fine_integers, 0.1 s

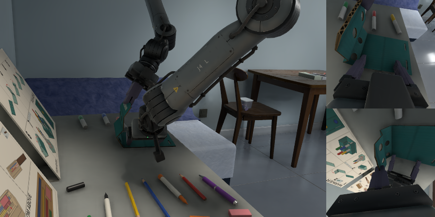R 129 -161 130, 60 34 -72, -80 24 -55, 2. L 104 -95 21, -22 -75 -62, -96 28 0, 82. Base. Camera 483 683 362, -48 -84 -26, -88 48 6
12919,-16102,12969,-15769,17954,-1938,227,10366,-9474,2086,14009,-18719,6757,8199,0,0,0

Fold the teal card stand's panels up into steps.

16465,-16859,12660,-15950,19231,80,0,10197,-8949,1710,14143,-18955,6656,4199,-2,0,4
